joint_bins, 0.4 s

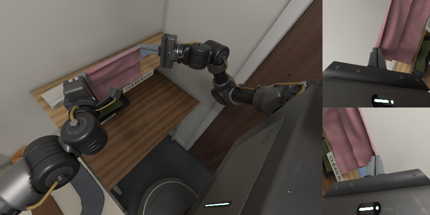R joints 31 28 -5 132 -59 -46 1, 588 -193 510, 88 45 -14, 23 -14 96, 2. L joints 72 37 -83 128 2 -64 -2, 588 56 511, 87 -46 -16, -23 -10 -97, 2. Torso joints 910. Camera 224 172 868, 30 -49 -82, -73 -67 13

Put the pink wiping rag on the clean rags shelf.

123 121 129 112 136 132 109 0 129 128 123 114 119 141 143 2 128
